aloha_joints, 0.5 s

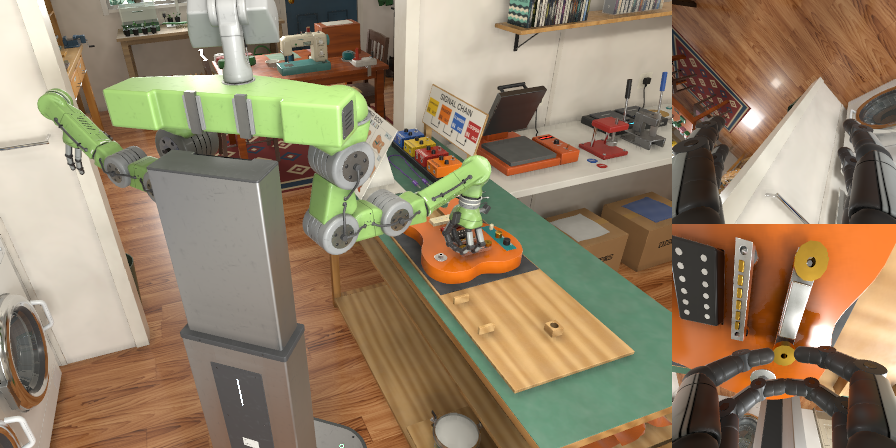R joints 37 -13 83 30 127 139 -144, 405 -439 83, -12 8 -99, -59 -81 0, 19, tips 18 -17 131, 18 18 130, -18 6 129, -18 -5 129. L joints 77 38 42 44 161 126 61, 332 791 305, 49 23 -84, -87 19 -45, 126, tips 18 74 147, 18 -74 147, -18 -74 147, -18 74 147. Torso joints 794. Base. Camera -885 -552 966, 79 31 -52, 33 -94 -5
[1.337, 0.671, 0.731, 0.766, 2.812, 2.198, 1.070, 1.00, 0.018, 0.074, 0.147, 0.018, -0.074, 0.147, -0.018, -0.074, 0.147, -0.018, 0.074, 0.147, 0.642, -0.226, 1.455, 0.522, 2.208, 2.426, -2.510, 0.15, 0.018, -0.017, 0.131, 0.018, 0.018, 0.130, -0.018, 0.006, 0.129, -0.018, -0.005, 0.129, 0.794, 0.000, 0.000, 0.000]

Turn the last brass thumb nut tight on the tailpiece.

[1.337, 0.672, 0.730, 0.766, 2.812, 2.197, 1.072, 1.00, 0.018, 0.074, 0.147, 0.018, -0.074, 0.147, -0.018, -0.074, 0.147, -0.018, 0.074, 0.147, 0.676, -0.201, 1.216, 0.851, 2.270, 2.518, -1.522, 0.03, 0.019, -0.002, 0.122, 0.018, -0.005, 0.117, -0.018, -0.013, 0.116, -0.018, 0.014, 0.115, 0.794, 0.000, 0.000, 0.000]
